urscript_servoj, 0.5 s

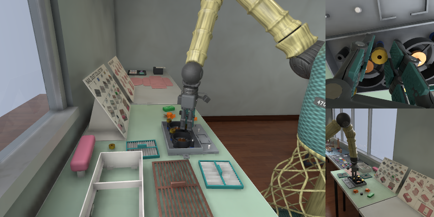R joints 138 24 17 125 -64 -33 82, 592 -214 63, 0 0 -100, 43 90 0, 29. Torso joints 570. Base. Camera 797 507 426, -12 -92 -36, -99 11 4
servoj([2.4126, 0.4152, 0.2925, 2.1852, -1.1096, -0.5709, 1.4369])
rq_move(190)
set_torso([0.570])
set_base([0.000, 0.000, 0.0000])

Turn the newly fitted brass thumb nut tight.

servoj([2.3446, 0.5793, 0.4300, 2.1871, -1.2861, -0.7412, 0.4663])
set_base([0.000, 0.000, -0.0002])
